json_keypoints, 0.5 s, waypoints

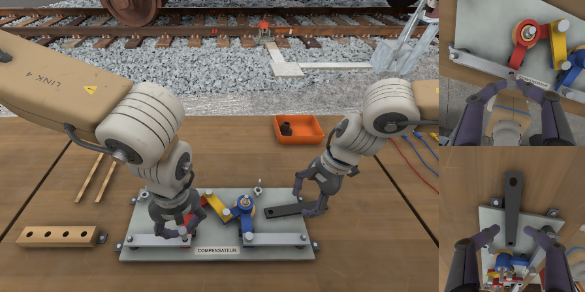R 387 -217 46, -3 21 -98, -99 -16 0, 42, tips 0 -29 146, 0 29 147. L 293 80 87, 0 0 -100, 38 -93 0, 13, tips 0 14 145, 0 -15 146. Base. Head 0 45. Camera 102 -1 541, 71 0 -71, 0 -100 0
{"right": {"points": [391.6, -241.9, 163.5, 417.8, -212.1, 46.1, 357.1, -222.0, 46.2], "thumb": [0.0, -29.3, 146.3], "index": [0.0, 28.8, 146.7]}, "left": {"points": [293.1, 79.7, 207.1, 299.5, 64.8, 87.1, 287.0, 95.1, 87.1], "thumb": [0.0, 14.4, 145.0], "index": [0.0, -14.9, 145.6]}, "base": [0.0, 0.0, 0.000], "head": [0.002, 0.784]}

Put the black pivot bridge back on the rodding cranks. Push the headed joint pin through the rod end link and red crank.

{"right": {"points": [392.0, -241.3, 131.3, 418.1, -211.6, 13.9, 357.5, -221.4, 14.0], "thumb": [0.0, -28.9, 146.3], "index": [0.0, 28.3, 146.6]}, "left": {"points": [293.1, 79.5, 207.3, 297.0, 70.6, 87.3, 289.5, 89.1, 87.3], "thumb": [0.0, -6.8, 134.3], "index": [0.0, 16.0, 128.6]}}
